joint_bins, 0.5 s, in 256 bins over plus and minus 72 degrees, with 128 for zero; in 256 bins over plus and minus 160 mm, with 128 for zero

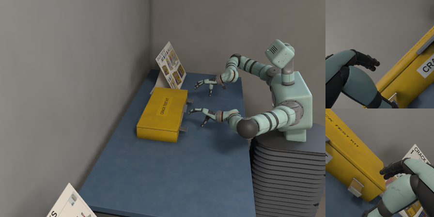R joints 90 66 -65 133 72 -114 130, 539 -148 116, 39 -4 -92, 92 -10 39, 81, tips 13 -11 103, 18 89 104, 4 89 105. L joints 94 72 -94 137 21 -96 139, 552 156 93, 72 -7 -69, -69 6 -72, 81, tips 13 11 103, 18 -89 104, 3 -89 105. Torso joints 156. Base. Camera 494 1578 946, 15 -86 -49, -98 -18 2

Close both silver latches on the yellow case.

114 125 118 127 72 140 126 255 128 128 128 128 128 128 128 128 128 128 133 126 123 121 138 127 255 128 128 128 128 128 128 128 128 128 128 128 128 128
